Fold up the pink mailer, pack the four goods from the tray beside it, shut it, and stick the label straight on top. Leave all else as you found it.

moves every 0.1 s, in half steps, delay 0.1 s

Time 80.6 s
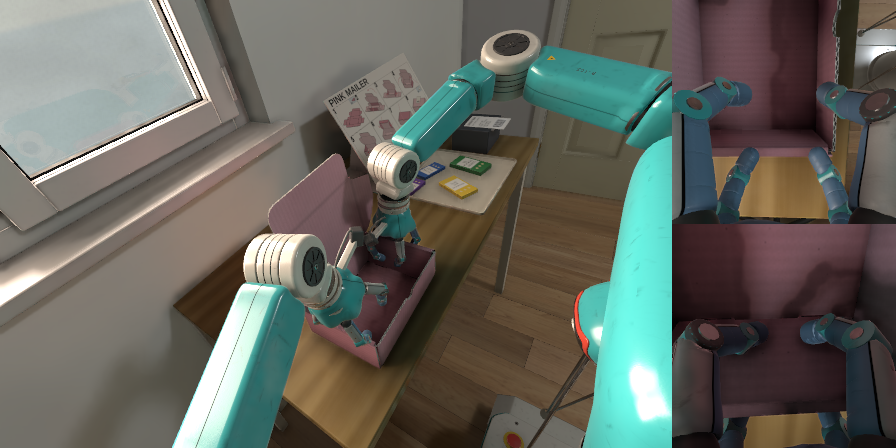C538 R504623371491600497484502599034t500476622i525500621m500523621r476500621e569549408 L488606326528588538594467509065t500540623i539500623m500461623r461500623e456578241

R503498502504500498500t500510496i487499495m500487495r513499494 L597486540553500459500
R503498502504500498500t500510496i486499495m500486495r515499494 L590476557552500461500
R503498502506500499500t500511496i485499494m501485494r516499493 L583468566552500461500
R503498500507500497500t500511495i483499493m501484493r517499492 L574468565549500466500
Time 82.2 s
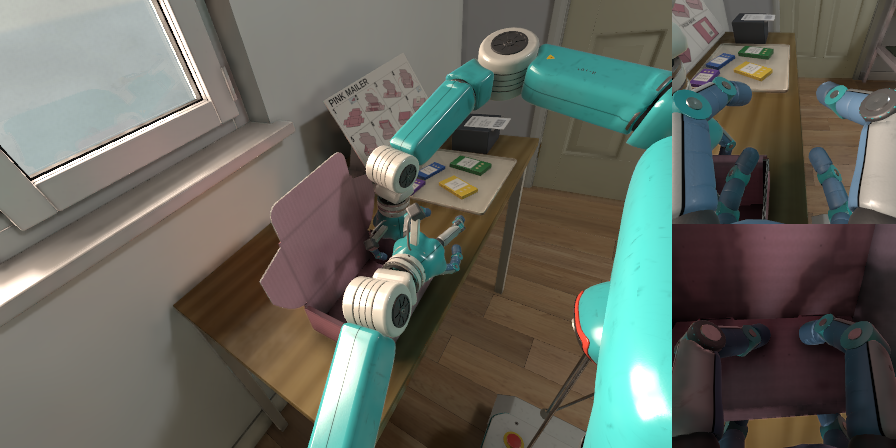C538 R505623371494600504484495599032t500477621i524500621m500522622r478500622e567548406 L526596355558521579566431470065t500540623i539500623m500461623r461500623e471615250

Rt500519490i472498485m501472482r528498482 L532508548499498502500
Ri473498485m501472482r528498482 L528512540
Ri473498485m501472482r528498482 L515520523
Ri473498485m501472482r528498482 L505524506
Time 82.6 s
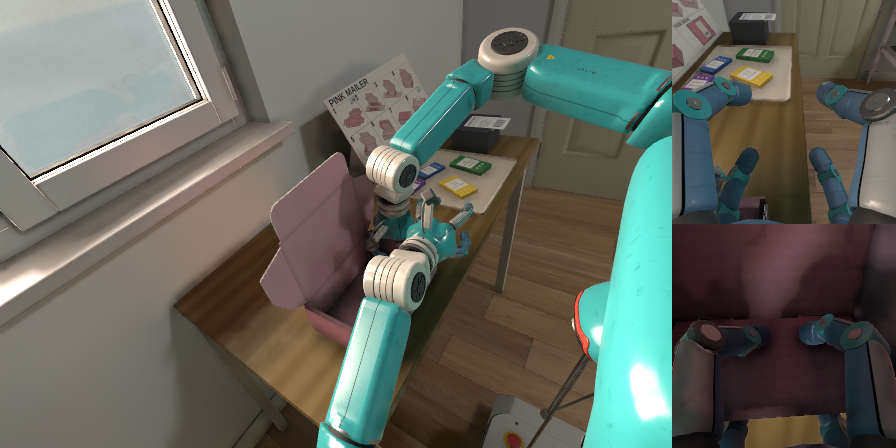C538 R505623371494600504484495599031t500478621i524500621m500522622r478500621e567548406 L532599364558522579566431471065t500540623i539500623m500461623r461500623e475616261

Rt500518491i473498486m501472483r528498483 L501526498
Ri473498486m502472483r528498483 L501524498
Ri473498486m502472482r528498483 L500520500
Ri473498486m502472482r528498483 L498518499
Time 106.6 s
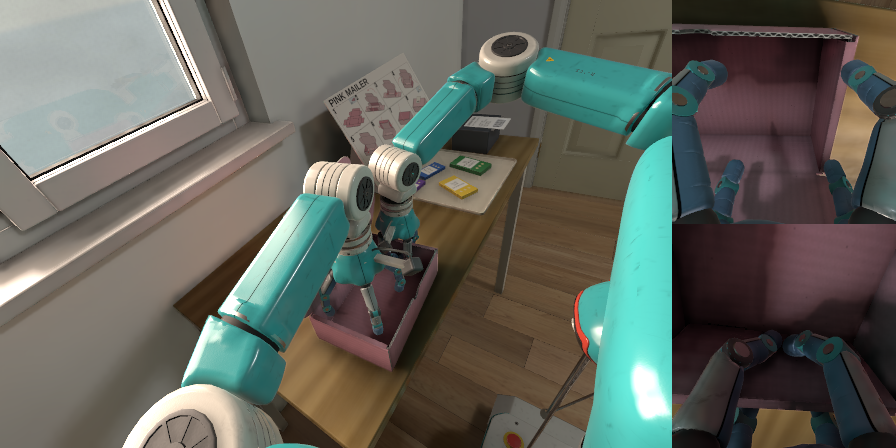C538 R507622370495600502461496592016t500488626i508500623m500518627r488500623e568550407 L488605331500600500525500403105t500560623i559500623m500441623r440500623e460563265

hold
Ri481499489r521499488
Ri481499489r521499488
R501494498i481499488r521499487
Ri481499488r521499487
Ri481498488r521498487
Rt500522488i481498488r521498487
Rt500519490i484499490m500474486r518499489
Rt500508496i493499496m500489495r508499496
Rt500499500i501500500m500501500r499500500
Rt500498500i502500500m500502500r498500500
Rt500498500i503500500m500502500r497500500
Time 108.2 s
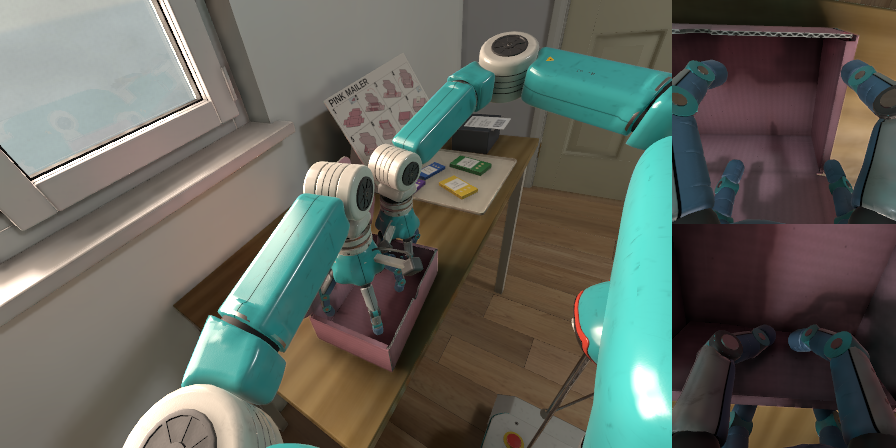C538 R506622370495600502461496592034t500477625i519500623m500525625r477500623e568550407 L488605331500600500525500403105t500560623i559500623m500441623r440500623e460563265

Rt500482498i521500500m500517498r479500500
Rt500489500m500510500r489500500
Rt500497501r497500500
hold
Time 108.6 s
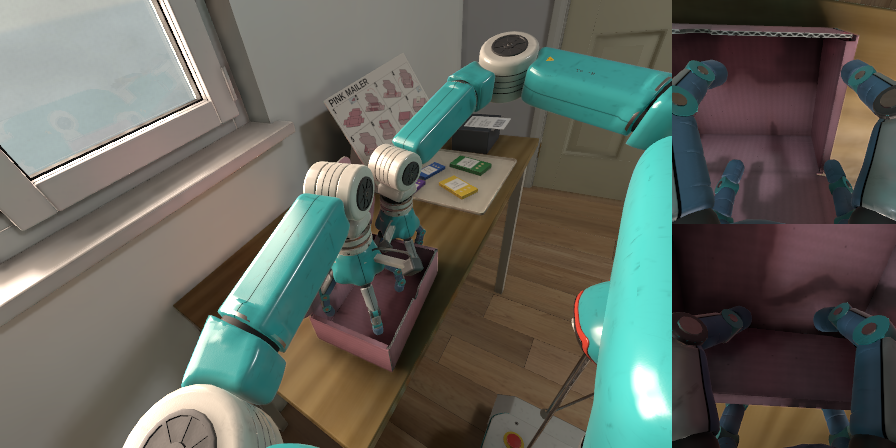C538 R506622370495600502461496592066t500460623i538500623m500539623r460500623e568550407 L488605331500600500525500403105t500560623i559500623m500441623r440500623e460563265

R503498500500506500500
R503498500500516500500
R504498498500520500500
R502498497500520500500
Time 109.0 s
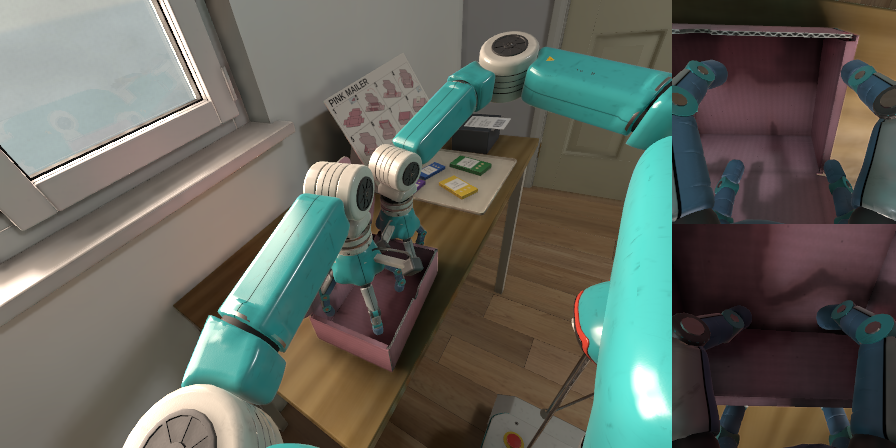C538 R507622370495600502468496595066t500460624i540500623m500540623r460500623e568550407 L488605331500600500525500403105t500560623i559500623m500441623r440500623e460563265

R501498498500512500500
hold
R504484498498502503500e506488502
R504466498495500507500e517478507
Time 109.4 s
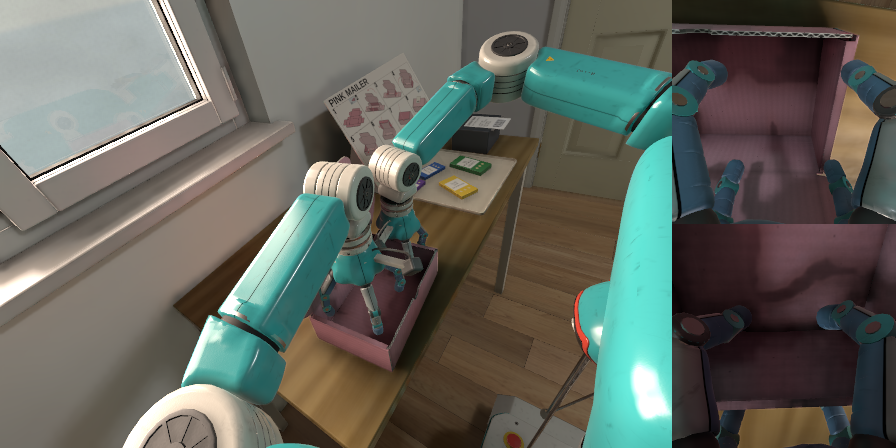C538 R507622370495600502475497597066t500460624i540500623m500540623r461500623e568549407 L488605331500600500525500403105t500560623i559500623m500441623r440500623e460563265

R503440502489500505500
R503422507483498503500
R509420521477488518500 L503504510
R522436535473478537500 L507516517
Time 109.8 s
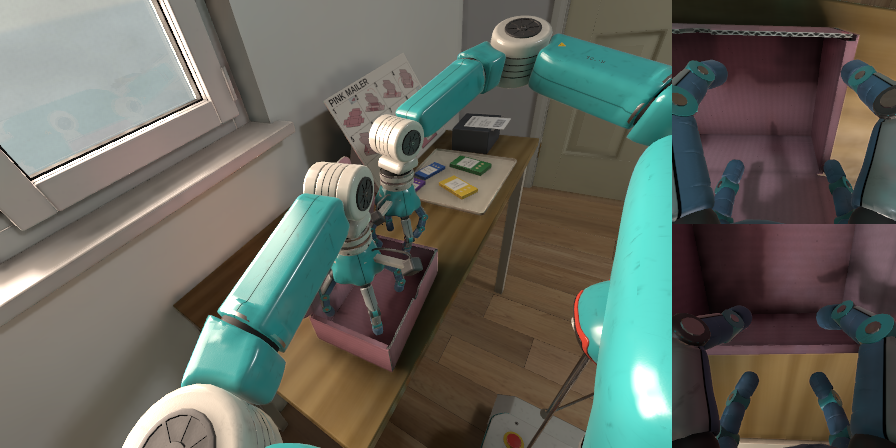C538 R508607372487599490472506596066t500460624i540500623m500540623r461500623e577544413 L488606331500600500525500403105t500560623i559500623m500441623r440500623e460564266

R531456546474472550500 L509538519500502500500
R532474548478470555500 L505560511
R528482547479470557500 L502568504
R521484549479468557500 L502566501
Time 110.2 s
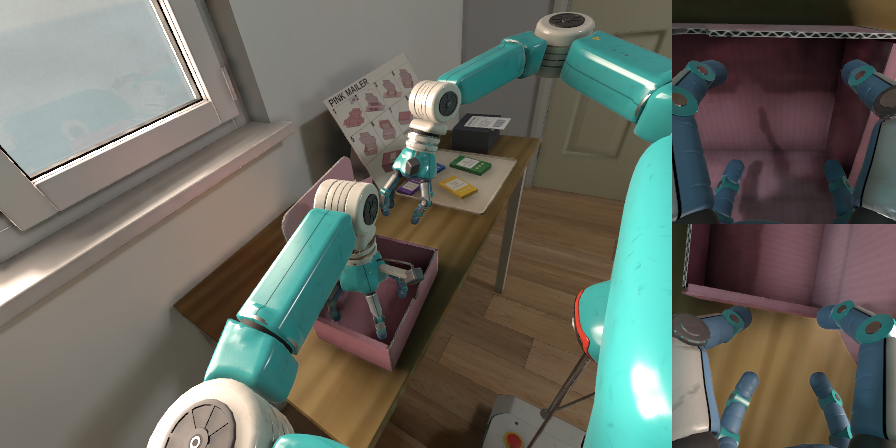C538 R513600382455583466449507586066t500460624i540500623m500540623r461500623e605552425 L489618334500600499524499403105t500560623i559500623m500441623r440500623e461570268

R486484554485470546500 L500554500
R443486553490476527500e478546504 L501538498
R433492511495484514500e443526497 L498528499
R449496464499492504500e444504492 L500522500
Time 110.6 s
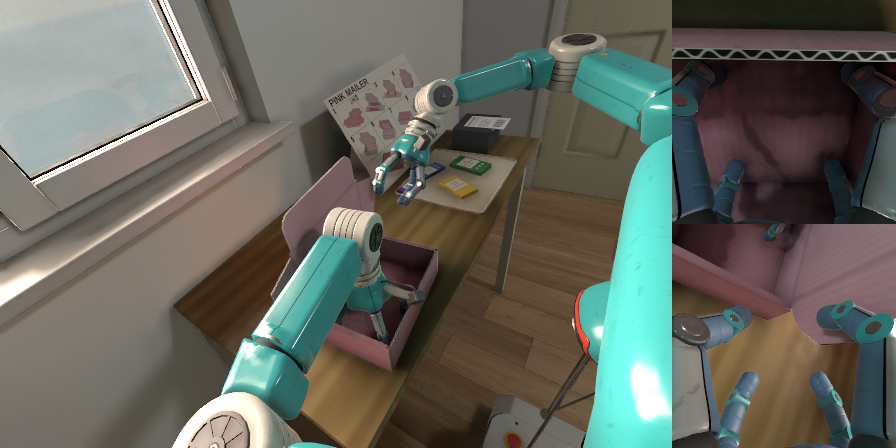C538 R506597391444567451435500576066t500460624i540500623m500540623r461500623e609560427 L489627334500600500524500403105t500560623i559500623m500441623r440500623e461575268

R469494446 L504520498
R478498455 L502528497r501500500
R489500475 L501530496
R495500489 L501530496i502500501
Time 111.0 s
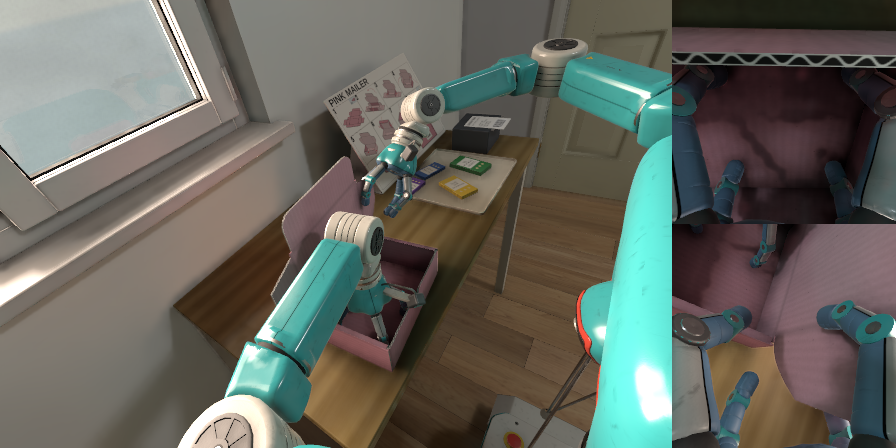C538 R499596381444567450433499574066t500460624i540500623m500540623r461500623e600560425 L489628335500600500524500403106t500560623i558500622m500441623r439500623e461576268

Lr502500501
hold
Lr503500501
hold
R498498503 Li503500501
Lt500499501r504500502
R498498503
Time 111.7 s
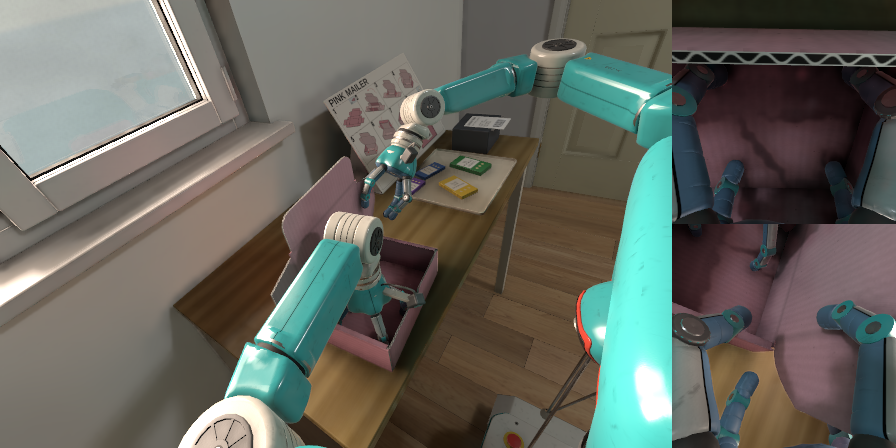C538 R499597381444567450433499574066t500460624i540500623m500540623r461500623e599561425 L489628335500600500524500403106t500560623i558500623m500441623r439500622e461577268

hold
hold
R515500493500504500500 L501532496i504500501r505500502
R529502484500510500500
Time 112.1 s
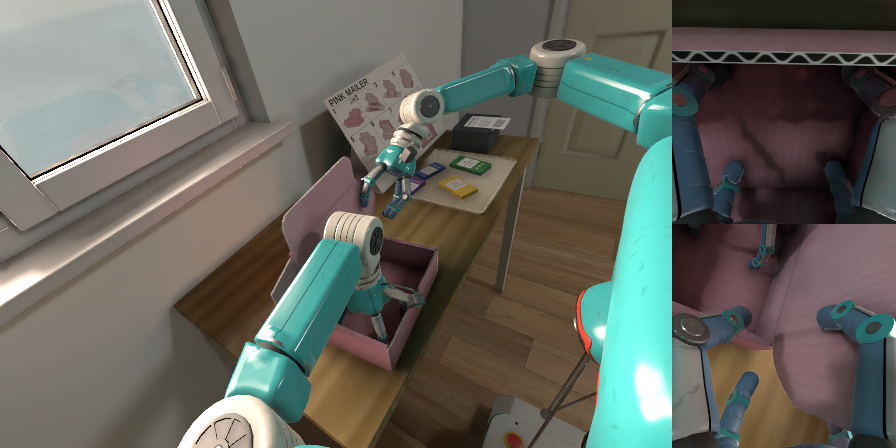C538 R499596381444567450433499574066t500460624i540500623m500540623r461500623e599561425 L489628335500600500524500403106t500560623i558500623m500441623r439500623e461577268

R535500468500520500500 L501534496m500500501
R532500452500526500500
R516500440500528500500 Li505500501r506500502
R493498434498530499500m500494500 Lm500500499
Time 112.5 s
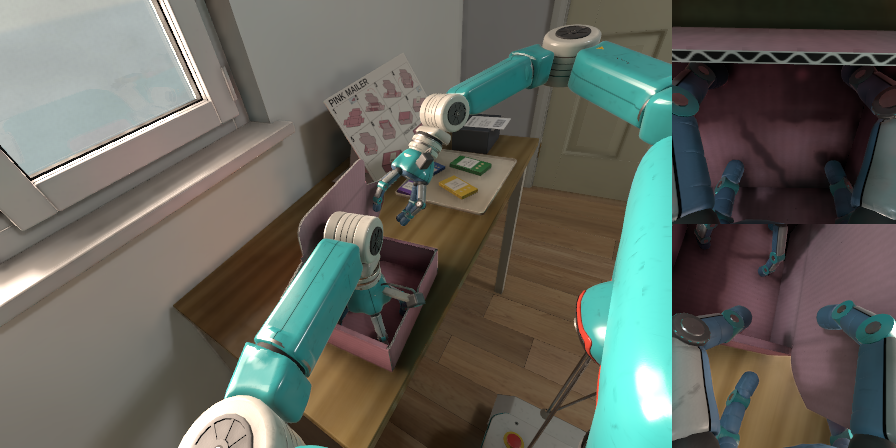C538 R506597375438567459444499583071t500460624i540500623m500545623r461500623e605555425 L489628335500600500524500403106t500560623i558500623m500440623r439500623e461577268

R471498438498528499500m500489500 Li505500500
R455498446500526500500m500485500 L502534497497500500500
R439498459499522502500m500482499e420506475 Li506500500
R431498473499516502500m500479499e426504472 Lt500499500r507500502
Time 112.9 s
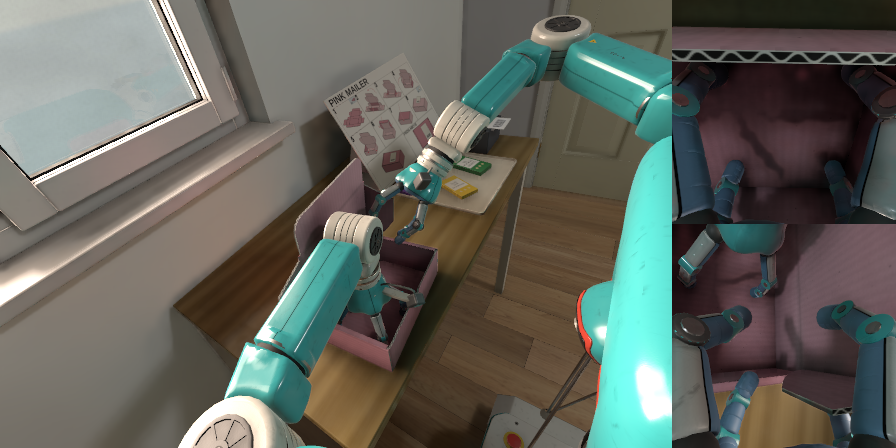C538 R501597362430567475466499594078t500460624i540500623m500551623r461500623e591551421 L489628335500600500524500403106t500560624i559500623m500441623r439500623e461577268

R437500492500508500500m500482498 Li506500500m500500501e501516498
R455498505
R489498502m500497500 L502534497i506500500
R521502495m500502501 Lt500499500
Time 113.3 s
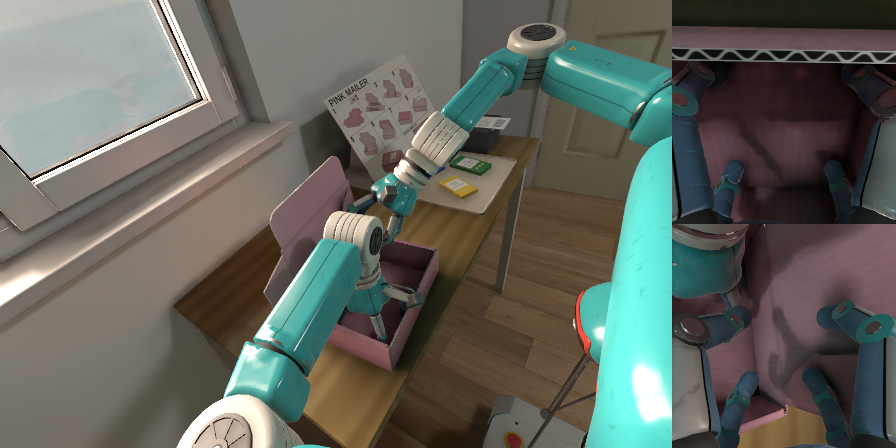C538 R490597360428566479471499596055t500460624i540500623m500529621r461500623e583551418 L489628334500600500524500403106t500560623i559500623m500440623r440500623e461576268

R541500497500494500500m500505501 Lr507500502
R551500504500490500500m500507502 Li506500500
R550500516498484499500m500508502
R542500527498480499500m500508501 Lm500501500
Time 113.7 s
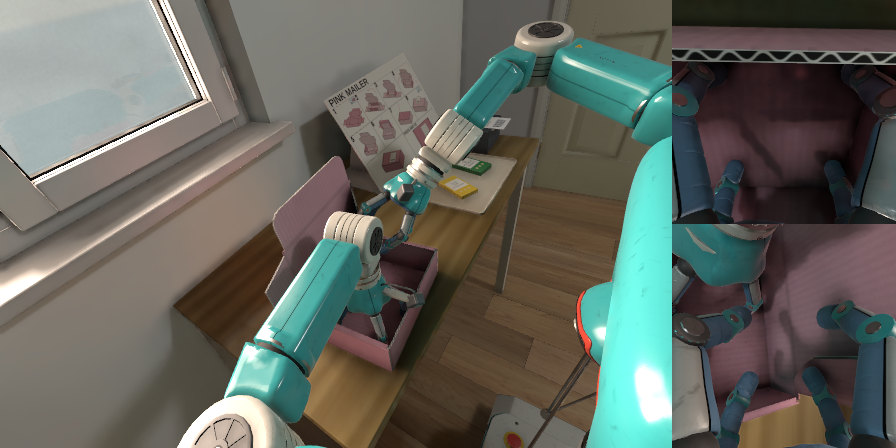C538 R498597360429566476468499595058t500460624i540500623m500532622r461500623e589551420 L489628334500600500524500403106t500560623i559500623m500440623r440500623e461576268

R530500534500480500500m500507501
R519500536500482500500m500504500 Lr508500502
R512500535498484499500 Li507500500
R508500533500486500500
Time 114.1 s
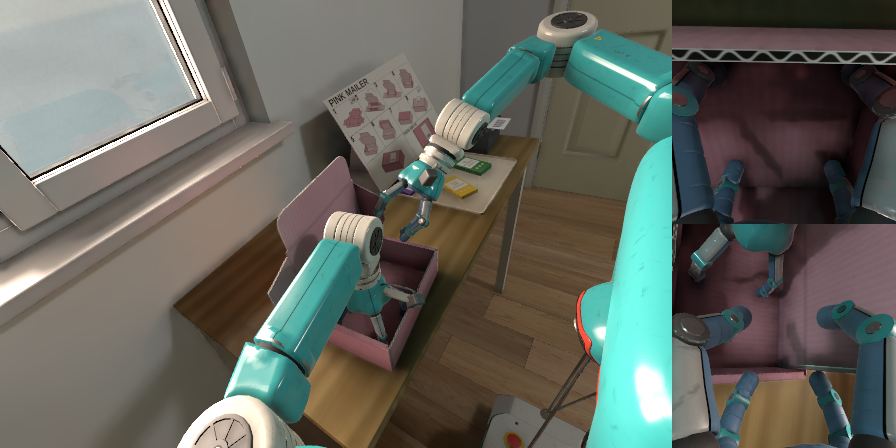C538 R505597366433566466455499589066t500460624i540500623m500540624r461500623e601549423 L489628334500600500524500403106t500560623i559500623m500440623r440500623e461576268

R503498520
Lm500500499
hold
hold
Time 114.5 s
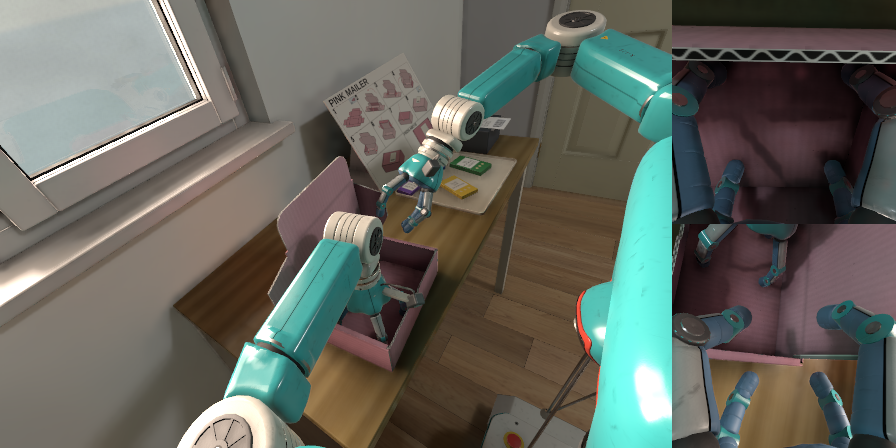C538 R507597370435566462449499586066t500460624i540500623m500540623r461500623e604550424 L489628334500600500524500403105t500560623i559500623m500441623r440500623e461576268

hold
Lm500500501
R499502502
R499504502
R499502502500500497500 Li507500499
Lt500499500
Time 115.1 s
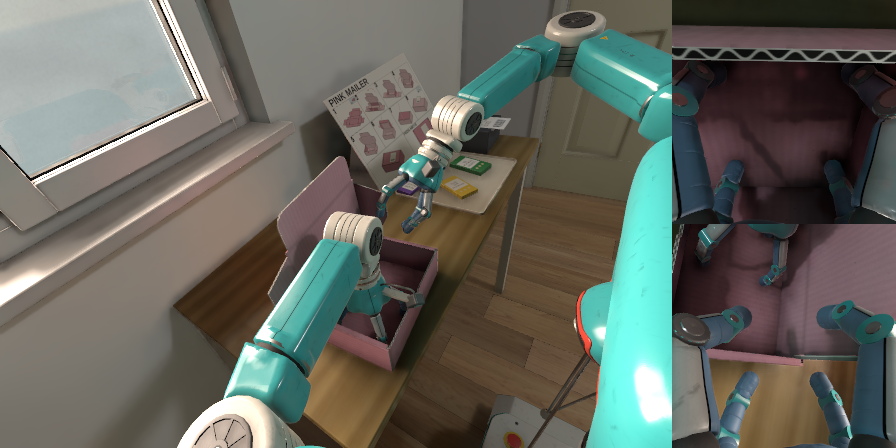C538 R507597370435566463449499586066t500460624i540500623m500540623r461500623e604550424 L489628334500600500524500403106t500559623i559500623m500440623r440500623e461576268

hold
R499500502502498501500t500496500i504500500m500503500r496500500 L502530497t500495500i499500500m500504500r509500501
R504500501506490502500t500488500i512500500m500512500r488500500 L504514498t500488500i488500501m500511500r513500500
R511502498510478503500t500481500i519500500m500519500r480500500 L504490498i487500500m500512500
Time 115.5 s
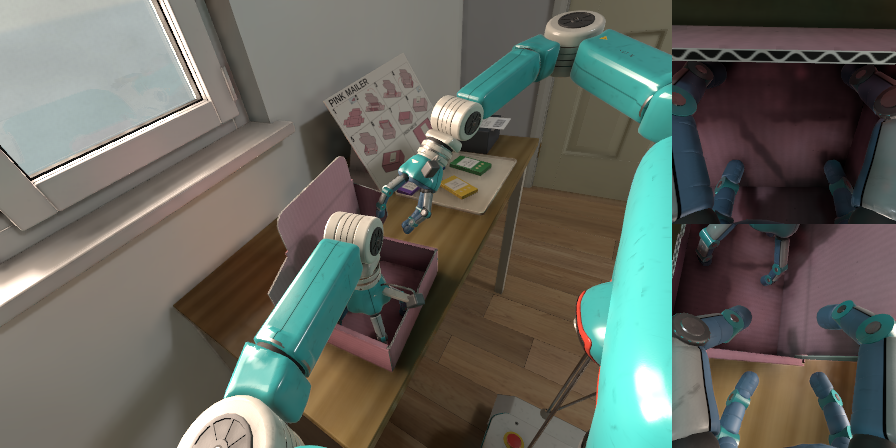C538 R507597370436567462448498585070t500458624i542500623m500541623r459500623e604551424 L489628334500600500524500403105t500559623i560500623m500440623r440500623e461576268

R518502496517466504500 L504450498t500490500i487500500m500513500r513500500
R526500491523456506500t500491499 L500410497501498498500t500495500i488500500m500512500r512500500
R533502492530446506500 L492396487510486493500i495500500m500505500r505500500
R534504490534438507500e497504500 L480404473517472483500t500497500i495500500m500505500r505500500
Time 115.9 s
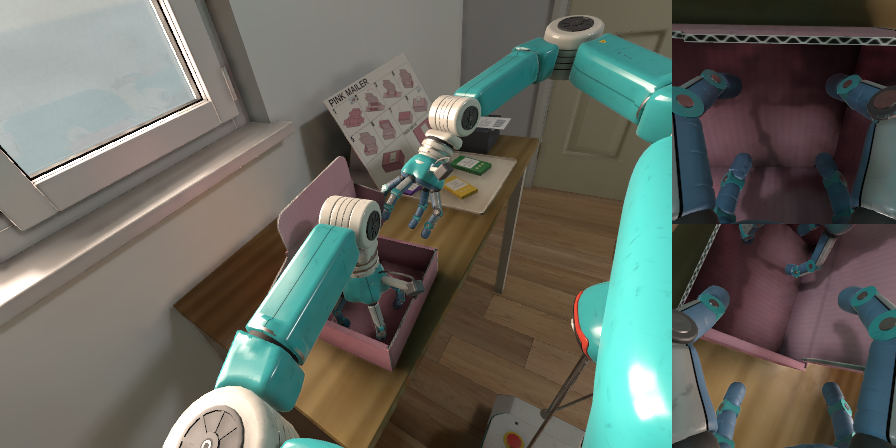C538 R512598369445571456427485566104t500441623i558500623m500558624r441500624e606553425 L489615334501600501526500403078t500547623i545500623m500455623r456500623e460569266

R534504487534436507500e491500499 L469436458525458476500t500495500i496500500m500504500r503500500
R535504488534436507500e491498499 L463468449531448470500t500501500i494500500m500506500r506500500
R530506485535438506500 L461484445532446469500t500494499i485500498m500515498r514500498
R523506477539440501500 L459488444532446469500t500498500i498500500m500502500r502500500e498520361
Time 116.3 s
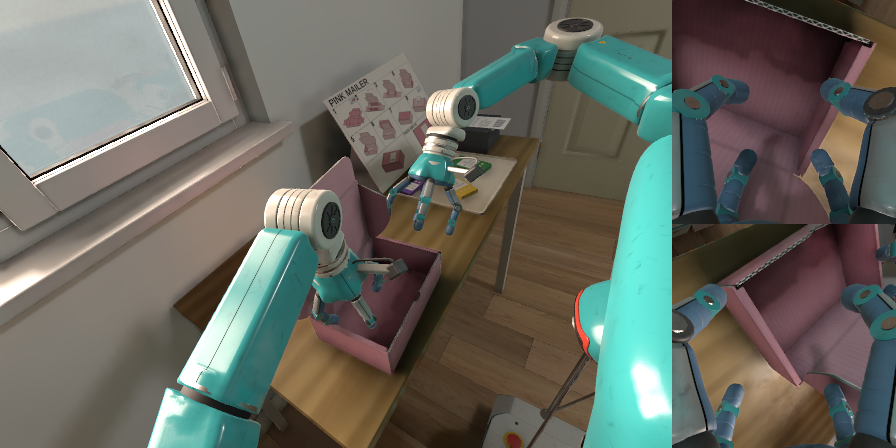C538 R519600367461579453408470526105t500440623i559500623m500559623r440500623e604553425 L483604327514597520553510416071t500543623i541500623m500459623r460500623e456569249

R502504462547452489500 L461488445532446469500t500491499i492500499m500508499r508500499e512512359
R478508445552468478500 L463488444532444469500t500499501i506500501m500494501r494500501
R449512434556484469500 L461488445534444470500
R429518437556496466500 L456488454534448470500
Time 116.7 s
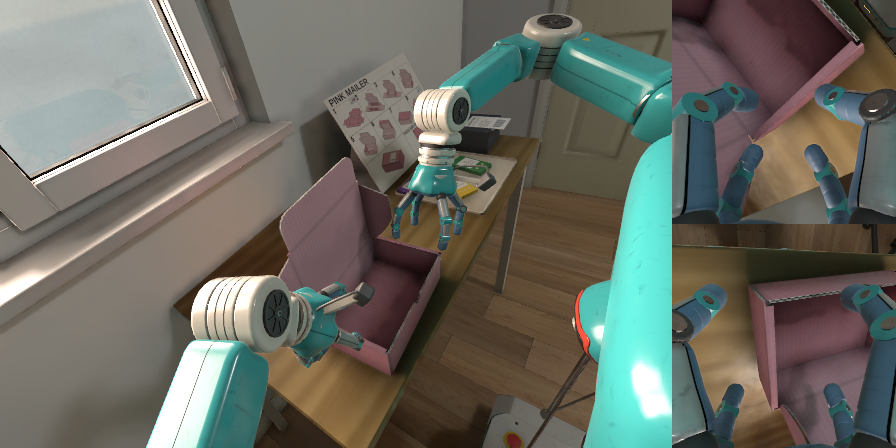C538 R519602360482594472405476481106t500440623i559500623m500559623r440500623e587547418 L474601316521584551585510448058t500538623i533500622m500466623r467500622e458572218

R422534472538500478500 L434488485526464474500t500501500
R427554509516500492500 L423490522517482483500
R453572521e465540477 L461494555
R483578507 L509496563501502498500
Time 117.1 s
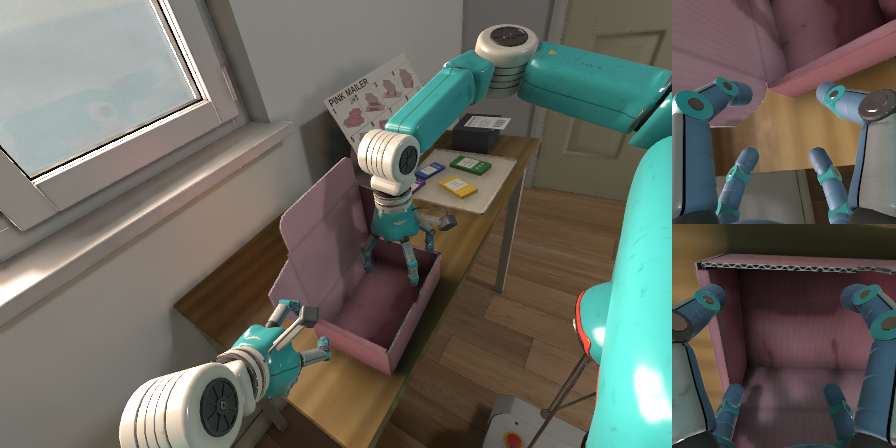C538 R502612355500600500403500476106t500440623i559500623m500559623r440500623e559548398 L459599314518567572597500476066t500540623i539500623m500461623r461500623e462576208

R501564498 L532494552500502500500
R503550500 L531496539
R501536498 L519498518
R501528498 L507498505
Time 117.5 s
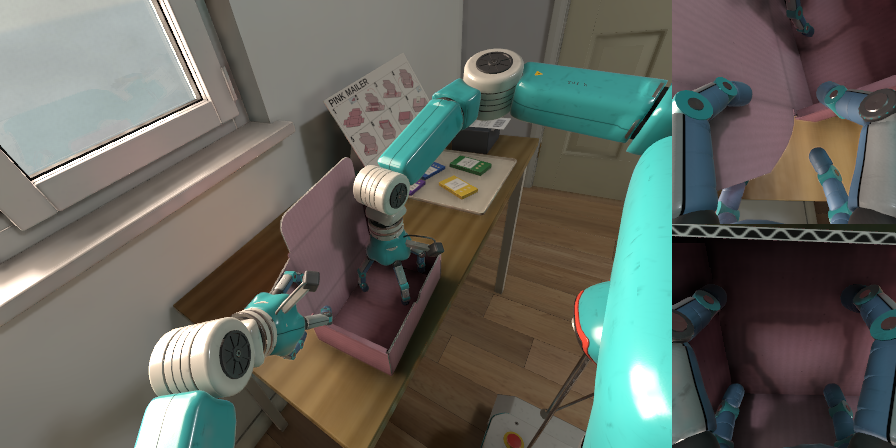C538 R501625355499600500403499476106t500440623i559500623m500559623r440500623e558554398 L464598324519567571597499475066t500540623i539500623m500461623r461500623e459577216

R501522498
R503530500
R503532500501500498500r501500500
hold
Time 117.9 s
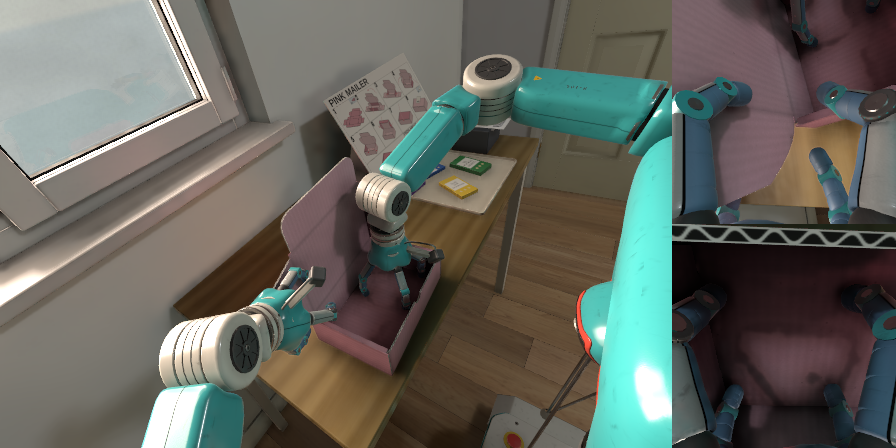C538 R501627355498600499403498476106t500440623i559500622m500559623r440500623e558555399 L466598325519567571597500475066t500540623i539500623m500461623r461500623e459577216

hold
hold
Rt500501501i501500502r502500501
hold
L496500502
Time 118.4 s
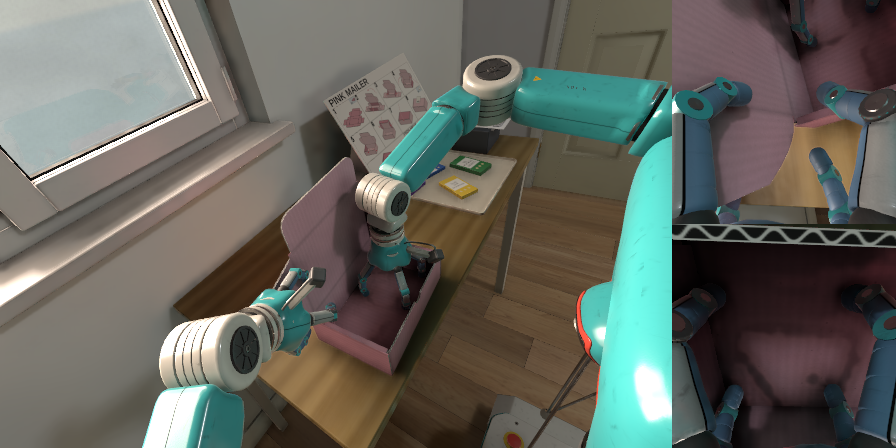C538 R501627355499600499403499476106t500440623i559500623m500560623r440500622e557556398 L465598325519567571597499475066t500540623i539500623m500461623r461500623e459578216

L494500501
hold
Rr503500502
hold
Ri502500501
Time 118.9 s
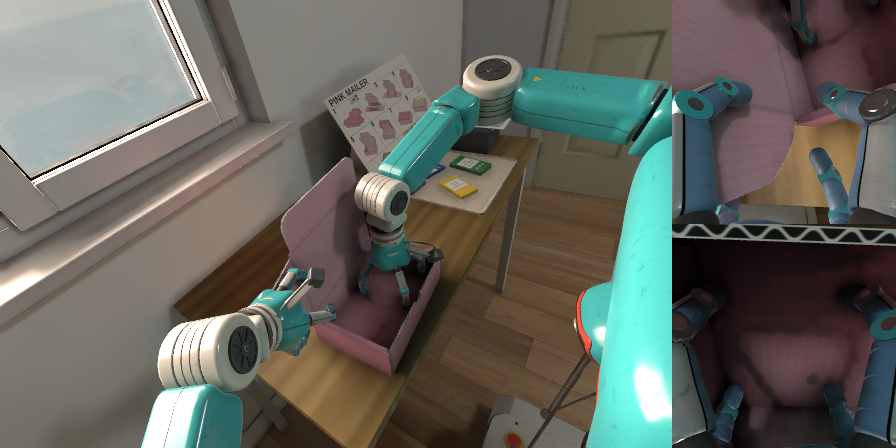C538 R501627355499600499403499476106t500440623i559500623m500559623r440500623e558556399 L465598325519567571597499475066t500540623i539500623m500461623r461500623e459578216

L505500496
R503534500 L516500484500498500500
Rt500502500 L532498479500492500500e508482471
Rr504500501 L552498483500482500500
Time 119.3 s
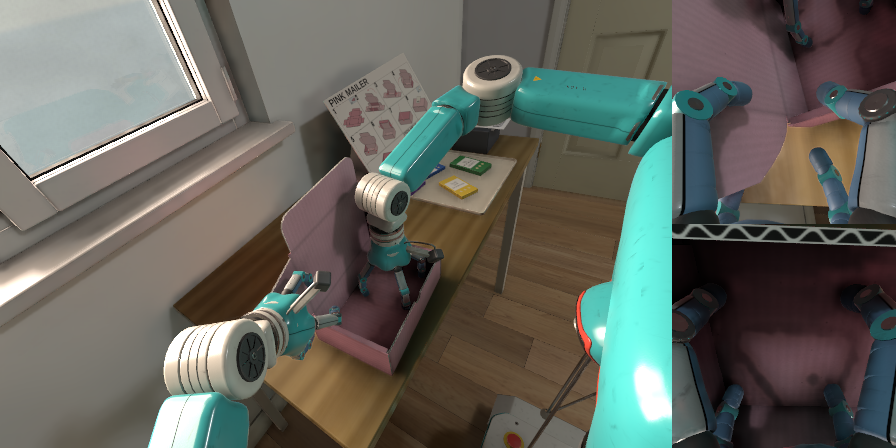C538 R501627355499600499403499476106t500440623i559500623m500559623r440500623e557556398 L468598323518567572597500476067t500540623i539500623m500460623r461500623e460577214

L560500498500474500500
Rt500502501r504500502 L561502521500472500500m500504499
Rr504500502 L552500544500472500500m500508499
Ri503500501 L537498558501472498500m500512499
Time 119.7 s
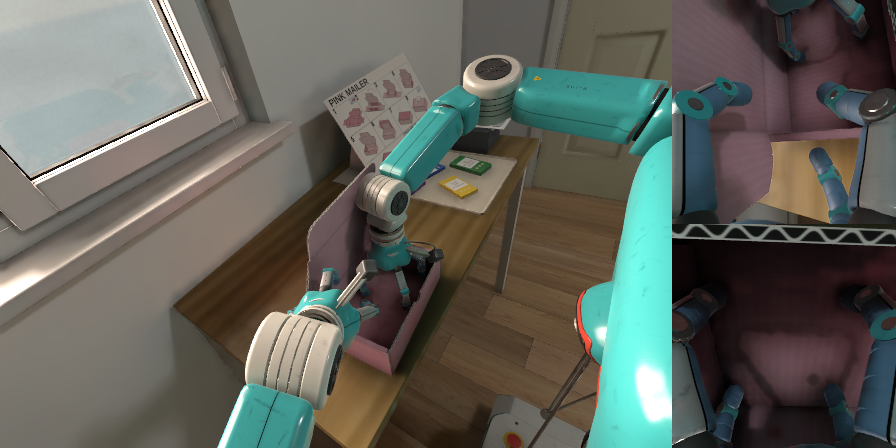C538 R501627355499600499403499476106t500440623i559500623m500559623r440500623e558556399 L479599324503568574600501496076t500540623i539500623m500450623r461500623e459574214

L520498568501476498500m500515499
L499500573501480498500m500517499
Rr505500501 L485500566500486500500m500516499
Rt500502500 L477500550m500510500
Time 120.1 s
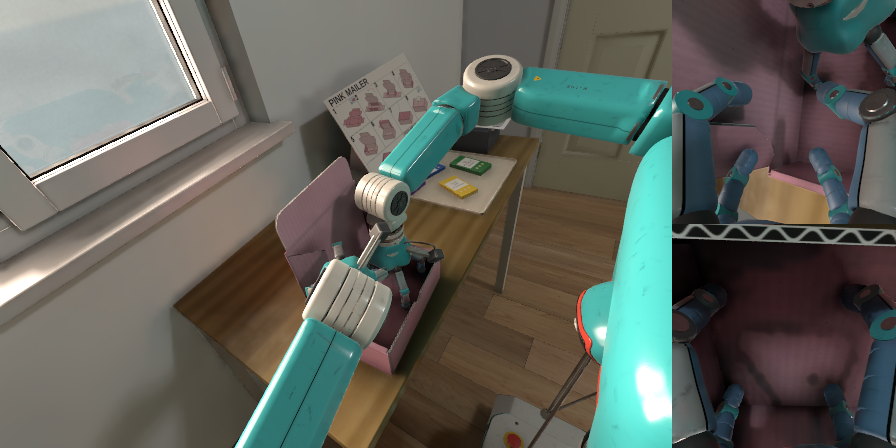C538 R501627355499600499403499476106t500440624i559500623m500560623r440500623e557556398 L482598337489567573599500514064t500540623i539500623m500463622r461500623e456579233

L484500526m500504500
L502500497m500500501
L517500473500502500500m500497501
L521500456500508500500m500494502
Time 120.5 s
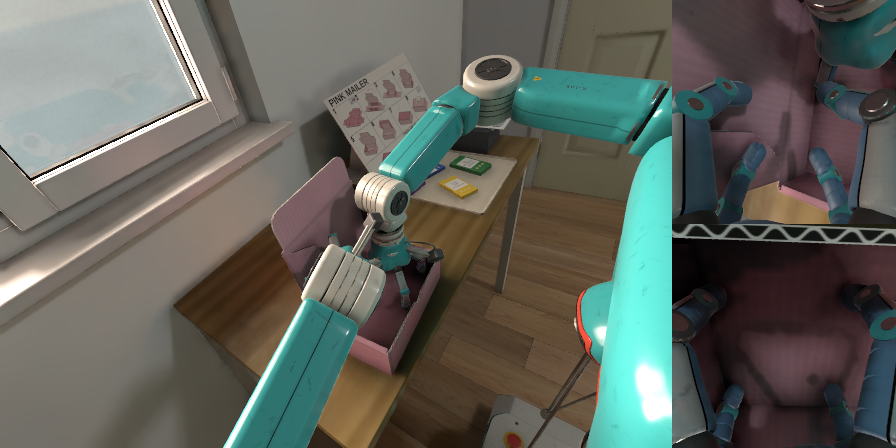C538 R501627355499600499403499476106t500440623i559500623m500560623r440500623e558556398 L481598340488567573599500515057t500540623i539500623m500470622r461500623e456580239

L514500449500514500500m500493501e501486440
L500500448498518499500m500492501
Ri504500501r506500502 L485500455498520499500m500493501
L477500464501520498500m500495500
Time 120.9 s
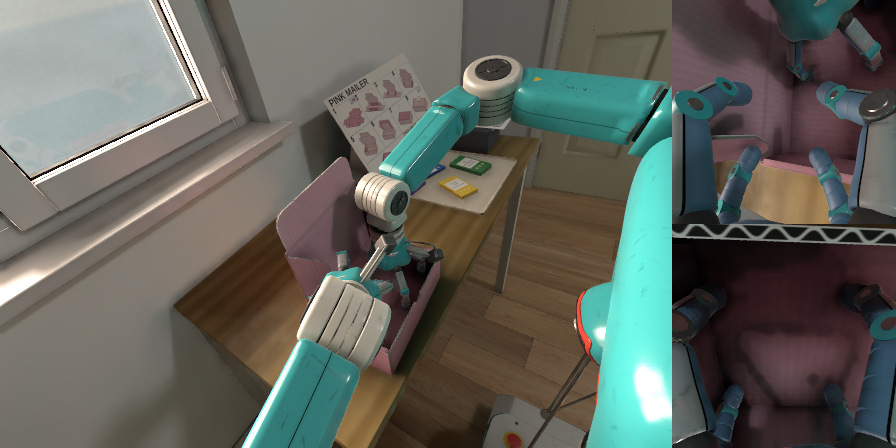C538 R501627355499600499403499476106t500440623i559500623m500560623r440500623e558556399 L483598328498567574600500503065t500540623i539500623m500462623r461500623e457576223

L472500470501516498500m500498500
L473498476500514500500
L480498483500510500500m500501500
R501534498
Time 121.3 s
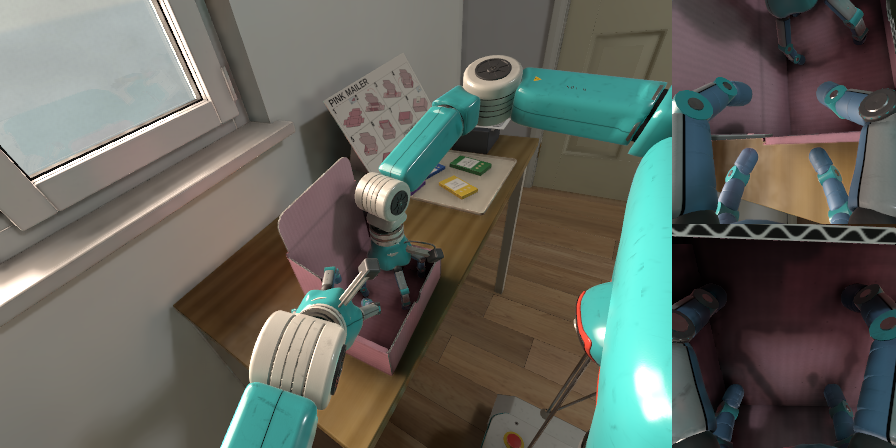C538 R501627355499600499403499476106t500440623i559500623m500560623r440500623e558556399 L478598323505567574600500493067t500540623i539500623m500460623r461500623e459574214

Rr506500502 L496500499500502500500
Rt500502500
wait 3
Ri503500500
L499502502
L499502502498500499500
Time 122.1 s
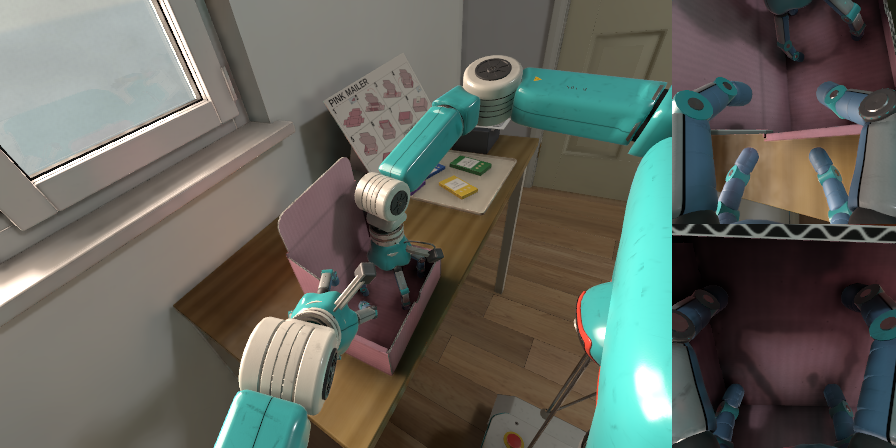C538 R501627356499600499403499476105t500441623i560500623m500560623r440500623e558556398 L478598322506567574600500491066t500540623i539500623m500460623r461500623e460574213

Rt500501500
Rt500500501
Ri503500501
R502532497t500496500i506500501m500503500r502500502 L498500499t500504500i504500500m500496500r496500500
R503516495i507500501m500504500 L503502485t500512500i513500500m500488500r487500500
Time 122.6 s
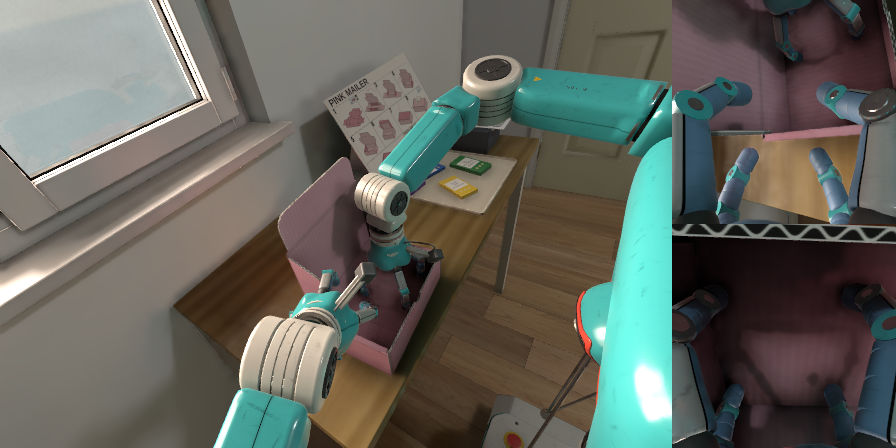C538 R501627355499600500403499476105t500441624i560500623m500560623r441500623e557556398 L478599322506567574600500491066t500540623i539500623m500460623r461500623e460574213

R503496490t500495500m500504500r501500502 L506502467502504501500t500520500i521500500m500480500r479500500
R503462482500502500500t500498500i509500499m500502500r500500501e499472492 L503502458503518510500t500524500i526500500m500475500r474500500
R506422477i501500499m500500499r501500500 L495502459503534520500t500520500i523500499m500477499r477500499
R519398474502502501500i497500500m500499500r498500499 L480504473503548527500i514500499r486500499
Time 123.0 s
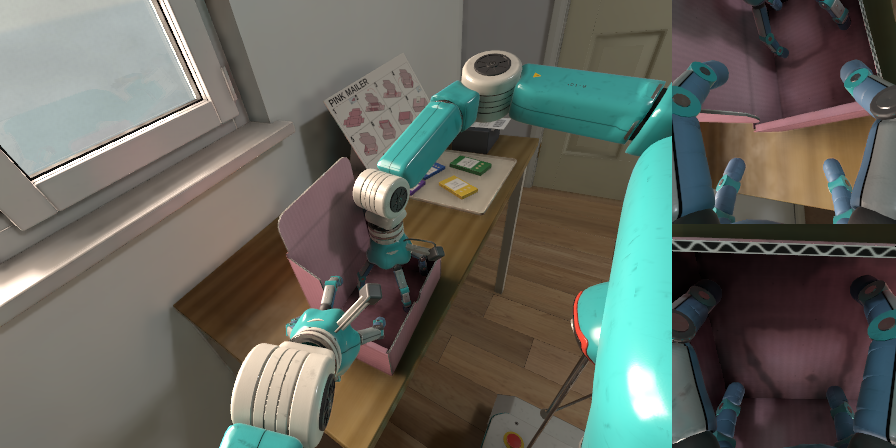C538 R502619352499600500403499477113t500437623i567500623m500563623r441500625e558550397 L478599314511567574597507478119t500567624i567500624m500434624r433500624e464570203

R535402478500502500500i496500500r497500499 L467504491504558532500t500506499
R563438508r497500499 L463504501504562535500t500504499
R586478544r498500499e570476560 L463502503505562538500t500501499
R585496578e585486568 L463502503505562538500
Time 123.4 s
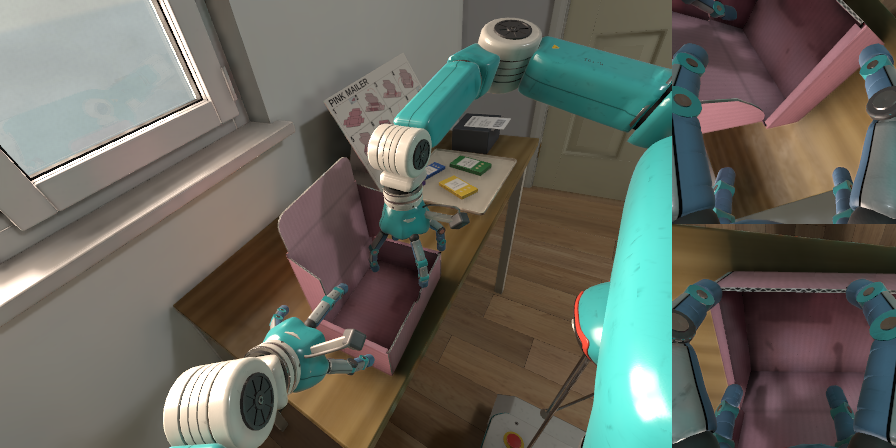C538 R512605353499600500403499478112t500437623i563500623m500563623r438500624e563542400 L471601313525569568578528444126t500573623i573500623m500427623r427500623e463573204

R572500598 L463502503505562538500
R566502608501502498500 L462504505506562536500
R563504608501504498500 L462502505506562536500
R563504608500506500500 L462502502505562538500
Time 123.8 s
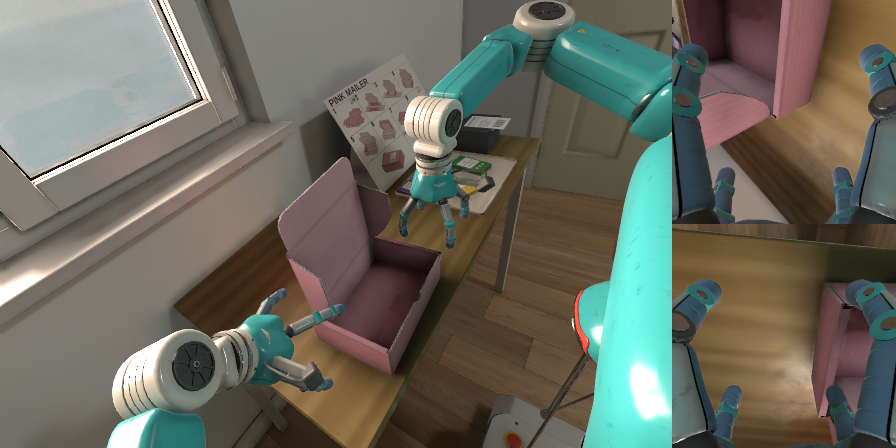C538 R528606375499600500402499479112t500437623i563500623m500562623r437500623e584541415 L463602314535574557534547418126t500572623i573500623m500427623r427500623e460578213

R560506609500508500500e602506533 L463502503505560538500
R560508609501510498500 L465502504506560536500
R560508609501512498500 L465504504506562536500
R560508609500514500500 L464504509506562536500
